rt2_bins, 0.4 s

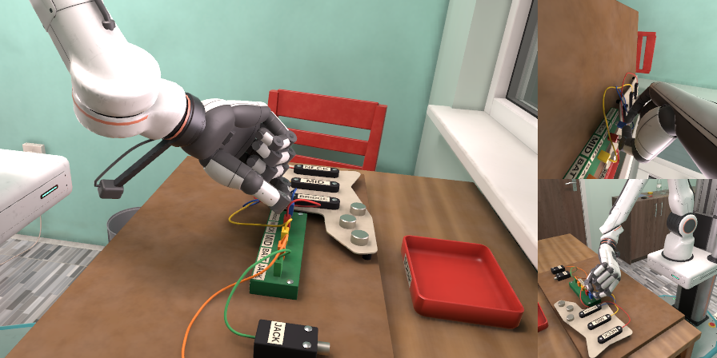R 607 60 826, 81 3 -58, -7 100 -5, 0, tips 24 52 155, 26 79 158, 9 64 89, -15 61 80, -31 59 73. Base. Camera 645 -515 1106, -12 91 -40, 99 15 6

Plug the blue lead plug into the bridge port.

0 127 128 127 126 162 125 255 128 128 128 128 128 128 128 128 128 128 128 128 128 128 128 128 128 128
